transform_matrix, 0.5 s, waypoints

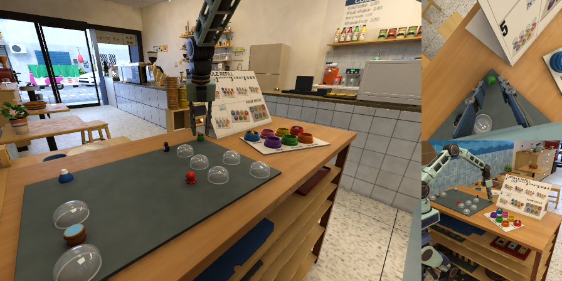R 677 -136 57, 17 -13 -98, -58 -82 1, 35. Base. Camera 135 303 272, 69 -63 -35, -67 -74 1
matrix: 0.799 -0.576 0.173 0.677 -0.562 -0.817 -0.128 -0.136 0.215 0.005 -0.977 0.057; gripper: 0.035
base: 0.000 0.000 0.000

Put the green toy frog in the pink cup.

matrix: 0.798 -0.578 0.172 0.676 -0.563 -0.816 -0.128 -0.136 0.214 0.005 -0.977 0.052; gripper: 0.017
